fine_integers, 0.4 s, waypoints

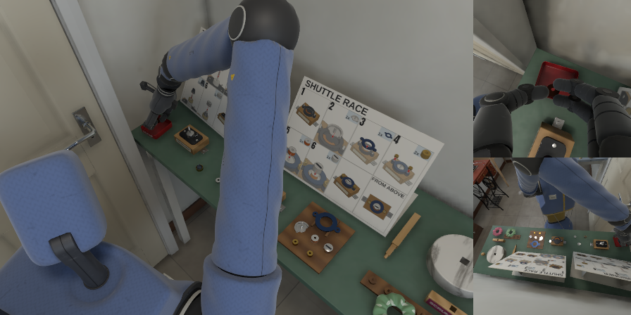R 657 357 61, 0 45 -89, 100 1 0, 6, tips 0 -17 159, 15 11 161, -15 13 161. Base. Camera -47 -351 930, 57 32 -76, 42 -90 -6
65710,35720,6088,-19548,-19660,-4705,629,0,-1706,15893,1517,1090,16105,-1517,1256,16147,0,0,0

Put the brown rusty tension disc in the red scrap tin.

65515,37023,3148,-19554,-19656,-4721,0,0,-1351,15707,1517,789,15903,-1517,857,15940,1,7,-1
